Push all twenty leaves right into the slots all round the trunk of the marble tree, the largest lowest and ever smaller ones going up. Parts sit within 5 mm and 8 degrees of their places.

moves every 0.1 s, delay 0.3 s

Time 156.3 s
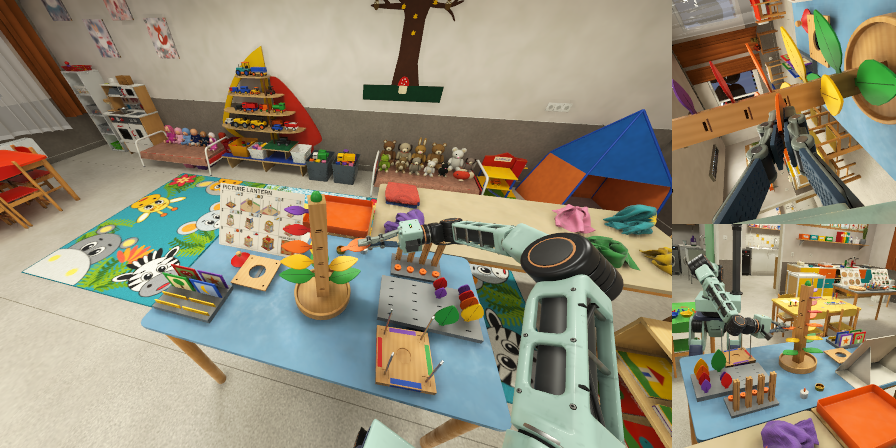C540 R526635382402522498522597503003e596573308

R493501499
R486502497
R481503496
R480503496
R483503497
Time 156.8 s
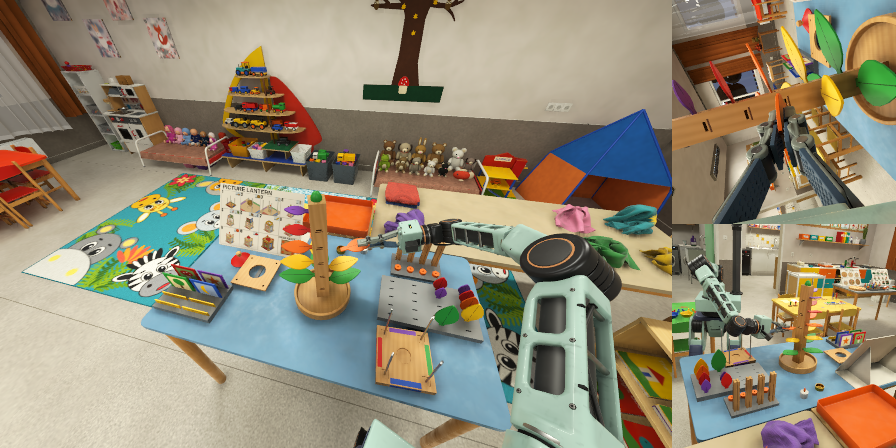C540 R524636381402521498521598504003e595573308

R488503498
R491502499
R492502499
R492502499
R493502498
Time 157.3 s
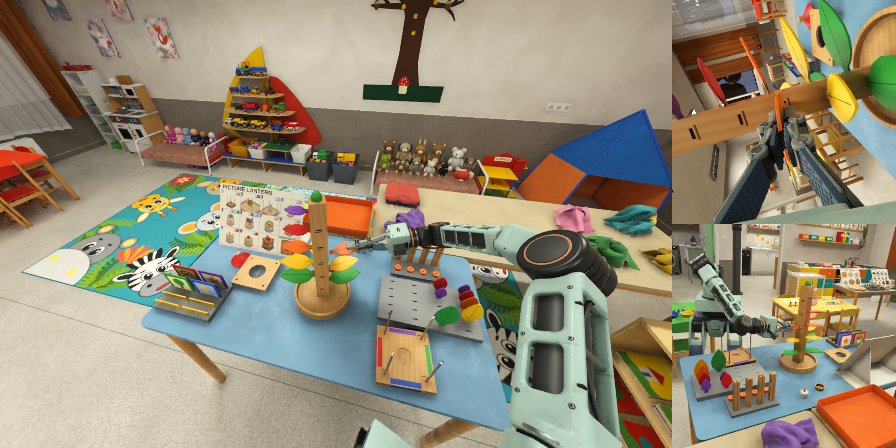C540 R515637380402521498521598504003e593572309

R494502498
R495502499
R497501499500500500500
hold
hold
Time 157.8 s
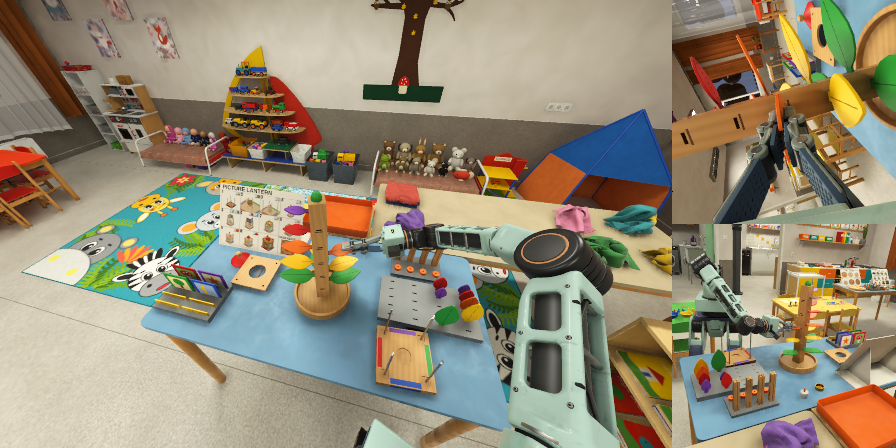C540 R511638379402521499521598504003e593572309

hold
R500500500500500500514
hold
hold
hold
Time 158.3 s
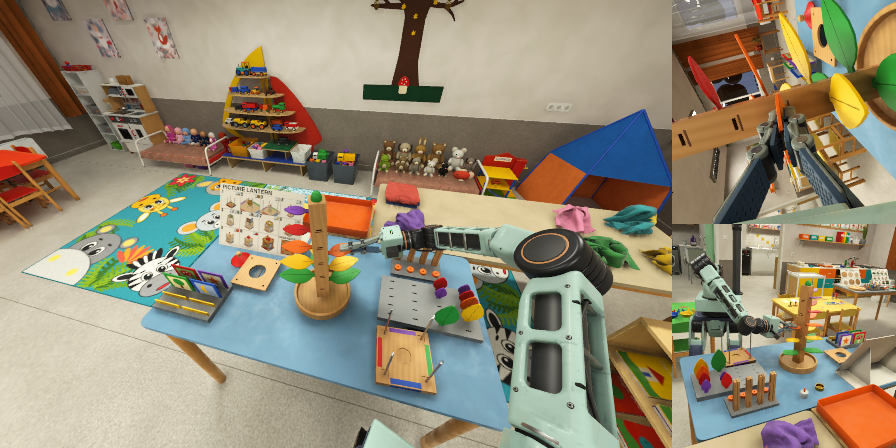C540 R511639379402521499521598504003e593572309

hold
hold
R505499500
R515497500
R527494500501499499500
R536493500
